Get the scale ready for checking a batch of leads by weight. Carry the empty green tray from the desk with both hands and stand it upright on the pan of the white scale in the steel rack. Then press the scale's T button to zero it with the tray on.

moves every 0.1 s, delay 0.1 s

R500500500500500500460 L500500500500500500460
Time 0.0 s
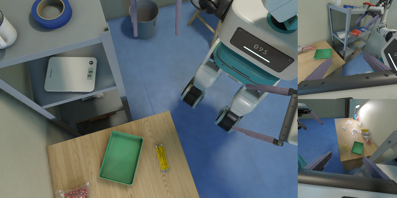C571 R513669370503566425400507502128e508687463 L578676310425552541533477591128e667704269

R499504501499500500460 L497503498500499500460
R498510502496500500460 L492507496499498499460
R495521502492500501500 L483513492497496499460
R492534501489500501500 L474520487496494499460
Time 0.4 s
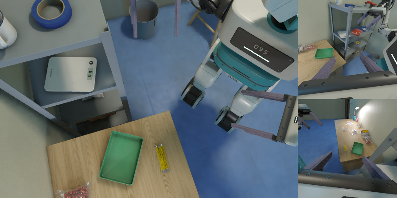C571 R512674371503561421400506502105e511697464 L574679308424554537530479593085e666704270

R491542498487500501460 L469525483496493498460
R492545493487501502460 L466527481496492498500
R493545486489502502478e553556491 L465527481495492498500
R493544481491502502500 L465527481495492498500
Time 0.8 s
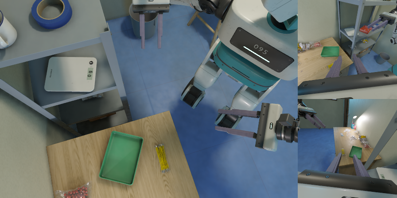C571 R509693367500545411400504502045e532727460 L560691300423558525519484597045e660707271

R494542476493502502500 L466527481496492498500
R495541472495502502500 L466527481496493499500
R495539469497503501500 L467527480496494499500
R495537466498503501500 L467528480497495499500
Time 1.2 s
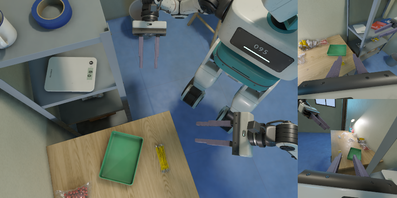C571 R506711355496537407400501504045e549739455 L545703292423562514509489599045e653709273

R496534464500503501500 L468529480498495500500
R496533462501504501500 L469530480498495500500
R496532461503504501500 L470530480497496500500
R496531460504504500500 L470531481497496500500
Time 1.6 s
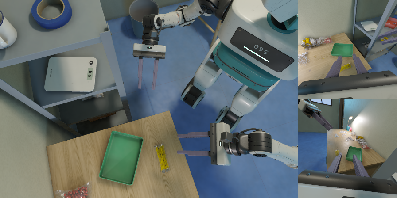C571 R504726339491537408400499509045e552744447 L531716284423563507503493600045e647713276

R496529459505504500500 L470532481498496500500
R496528458507504499500e490510464 L471532480498497501500
R495528457508504499500e489509458 L472532480498497501500
R494527457509504499500 L472533480498496501500
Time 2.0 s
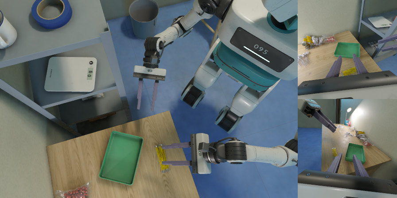C571 R503738320487545412401499514045e548748432 L518730276422563502499496600045e640716280

R494527458510505498500 L472532481498496501500
R494526458512505497500 L472533481498497501500
R493524460513504497500 L474531482498497501500
R493520465512504497500 L477528484498497501500
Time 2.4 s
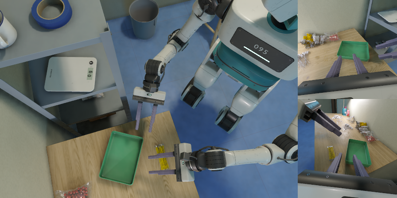C571 R501750301484560421402499520045e542748411 L506744268422562496494498600045e631717284

R494515474509504497500 L483520488
R496510484507503498500 L489512491499498500500
R497505493 L494506495
R498501498
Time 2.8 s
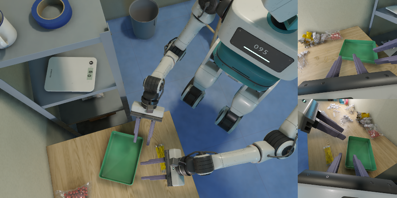C571 R499754293483568429403500523045e539745400 L501751264422562493492500600045e626716287

hold
hold
R500501500e503501497
R500506498501500500500
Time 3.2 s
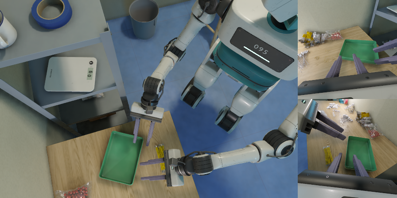C571 R499754293483568429403500523045e539746400 L501751264422562493492500600045e626716287

R501512495
R500519494
R500525494
R500524495500499500500
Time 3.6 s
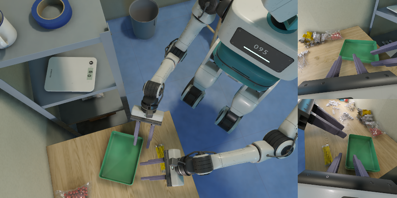C571 R499762291483569429403500523045e541746400 L501751264422562493491500600045e626716287

R500520497
R499514499
R499509500
R500504500
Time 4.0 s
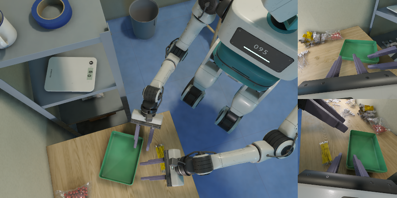C571 R499769290483569429403500523045e542747401 L501751264422562493491500600045e626716287

hold
hold
R500500501500500500460
R500500500500500500460
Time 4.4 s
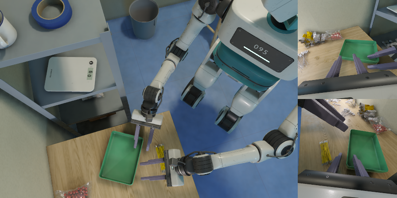C571 R499769290483569429403500523045e542747402 L501751264422562493491500600045e626716287

R499500500500500500460
R500500500
hold
R500500500500500500469
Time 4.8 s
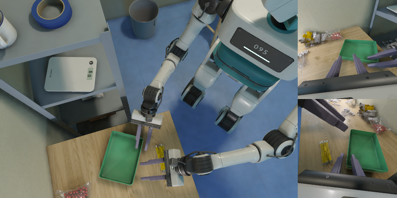C571 R499769290483569429403500523009e542747402 L501751264422562493491500600045e626716287

hold
hold
hold
hold
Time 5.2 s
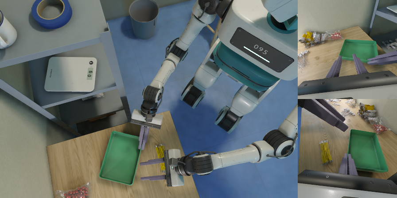C571 R499769290483569429403500523003e542747402 L501751264422562493491500600045e626716287

R500500501
R500501503500498500500 L500501500
R501502507500495500500 L500502499
R502502514500491500500e492499514 L499503499
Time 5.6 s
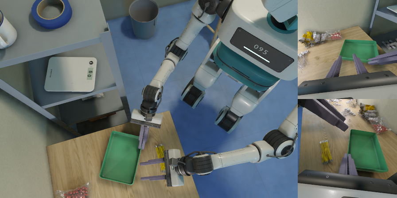C571 R499769291486569429402500519003e540747403 L501751264422562493491500600045e626716287

R503502520500487500500e488498519 L499502499
R504503523500485500500e485496523 L499502498
R505503524500485500500e486495523 L499502498
R506503520501488500500 L499502499
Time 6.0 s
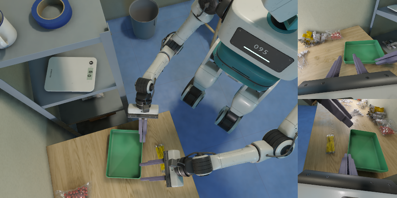C571 R501769300501568427400500498003e535745413 L500752263422562493492500600045e625716288

R504503513500493500500
R503502506500496500500 L500501499
hold
hold
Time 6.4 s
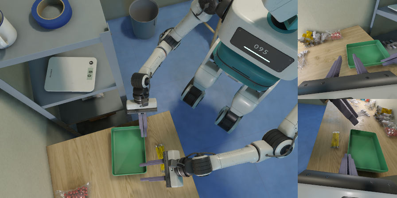C571 R502769304506569428400500491003e533745416 L500753263422562493492500600045e625716288

hold
R500502500 L497505499
L495511499
L494517500
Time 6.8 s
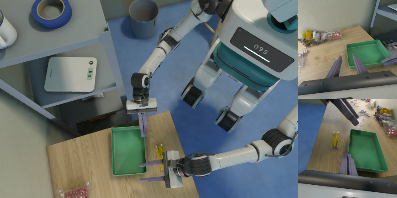C571 R502769304506569427400500491003e533745416 L499755263422562493491500600045e623716288

L494522500
L496522500
L498519500
L499514500
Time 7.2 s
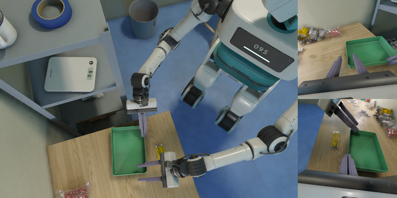C571 R502769304506569428400500491003e533744416 L497763263422562493492500600045e621717292

L499509500
L500504500
L500501500
L500500500500500500460
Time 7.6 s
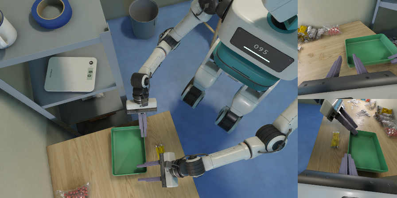C571 R502769304506569427400500491003e533744416 L497766263422562493492500600045e620717292

L500500500500500500460
L500500500500500500460
hold
hold
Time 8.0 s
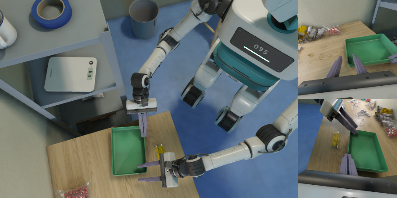C571 R502769304506569427400500491003e533744416 L497766263422562493492500600022e620717292

L500500500500500499478
hold
L499500501500500500500
hold
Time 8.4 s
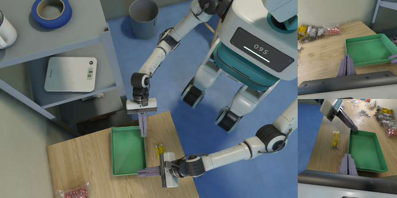C571 R502769304506569428400500491003e533744416 L497766263422563493491500600002e620717292

hold
R501500500 L500499501
R502495502 L501494503
R504488506 L503487507
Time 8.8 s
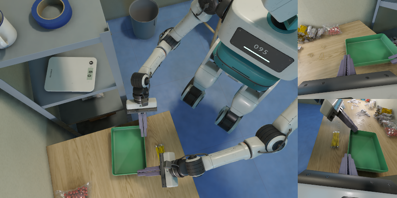C571 R502769305506568427400500491003e533745416 L497765263422563493491501600002e621717292

R509482519 L509482519e516511497
R515481533 L515481533
R519483541e510500536 L520483541
R521487544e514499539 L522487544501500500500
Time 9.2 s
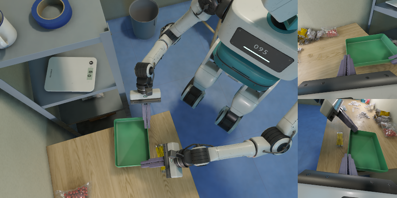C571 R508761317506568427400499491003e536745428 L503757276422563492491501600002e629724291

R522490546e517497542 L522491546
R521492547e520494544 L521492547
R518493548e522490544 L518494548
R515494549e525486544 L515495549500500500500
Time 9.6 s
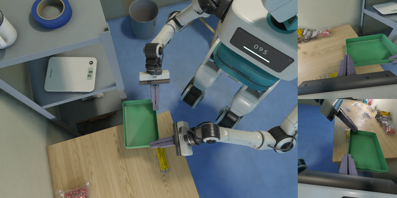C571 R517757337506568427400500491003e545742447 L512753296422563492490500600002e637731295

R511495550501499500500e528483543 L512496550
R508496551e531480540 L509496551501500500500e497510517
R505496551501499500500e533479536 L505495552501500500500e489488491
R503495552e534478531 L503494553e477460465
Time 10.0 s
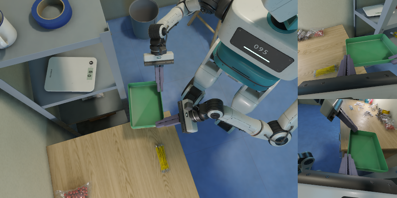C571 R521755360508568427401500490003e560734465 L517751318423563491489501599002e635733298

R502493551e533478526 L502493552501500500500e467449466
R502490550e530478521 L502491550e464457485
R502484548e528479517 L502486548e467474503
R503478546502501500500e528488507 L501480547501502500500e470487515
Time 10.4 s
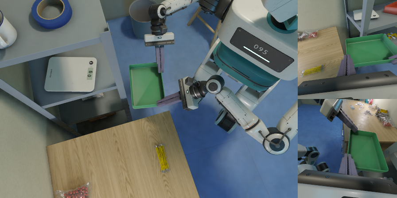C571 R522750382508568427401500489003e575724474 L518746340423563491488501599002e620716292

R503472544501503500500e525495500 L499473544501503500500e470483515
R502469541501505500500e521493502 L495469541501505500500e469475513
R496469536501507501500e512497500 L486469538500507501500e472476515
R489472531501509502500e504503496 L476473534501509502500e476474513
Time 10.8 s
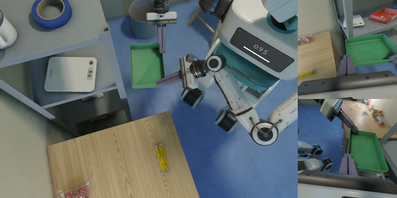C571 R522737400503569427400499496003e584722474 L515734359422562496495500600002e606707299

R479485522502511504500e501505495 L464485526502511504500e483477507
R471498513503512507500 L455498517503513507500e492490505
R469508504503512508500 L454508509503512509500e497503506
R471514498502510508500 L458512503502510509500
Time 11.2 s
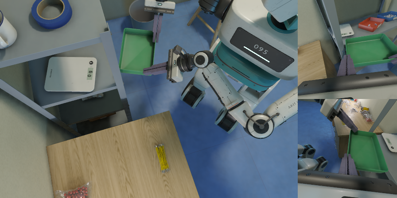C571 R511735406484570431401491513003e584725472 L497732367418556513513497599002e602702301

R477516495502507507500 L468514499501507507500
R484515495501505505500 L478513498501504506500
R491512497501503503500 L488511499500502503500
R496508499 L495507500500501501500
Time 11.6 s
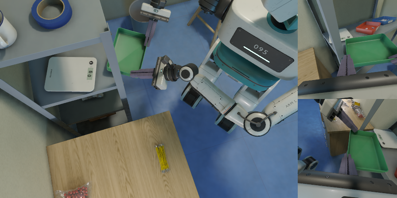C571 R504741404473570434404483521003e586729468 L487738366415549521522497598002e602704304

R499504500
L500503500
R500502500
hold
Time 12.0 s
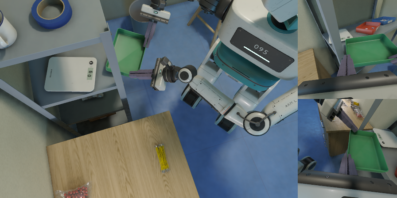C571 R503742405472569433404482522003e586729467 L487738366415548521522497597002e602705304

L500500500500500500500
hold
hold
hold
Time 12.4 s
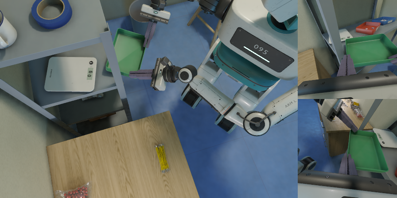C571 R503742405472569433404482522003e587729467 L487738366415548521522497597002e602705304

L500500500500500500524
hold
hold
hold
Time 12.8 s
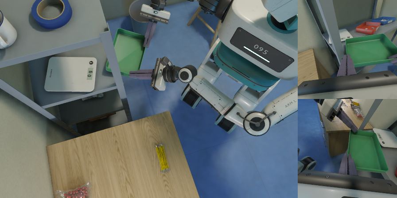C571 R503742405472569433404482521003e587729467 L487738366415548521522497597012e602705304

hold
hold
hold
L503490498500500499500
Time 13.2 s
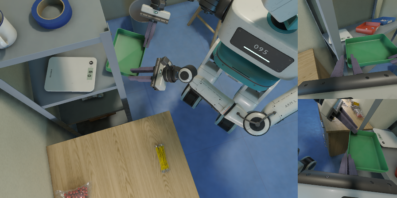C571 R503742405472569433404482521003e587729467 L487738367415548521522497597026e602705304

L508478497
R497501501501501500500 L518473494
R494500502501502500500 L528475490
R487498504502504500500 L535484486e520495472
